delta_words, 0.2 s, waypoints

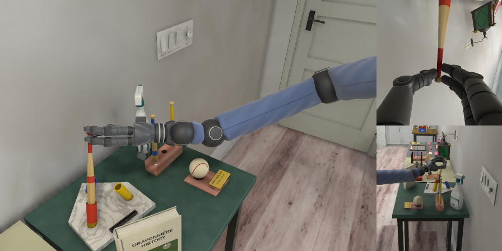R -270 483 669, -98 -10 -16, 19 -40 -90, 5, tips 0 -15 176, 15 12 178, -15 15 178. Base. Camera 758, 1 56 83, 100 -1 0

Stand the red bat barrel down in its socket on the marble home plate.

R left 1 down 10 near 5 close 5t500524488i500483492m500477489 B500500500
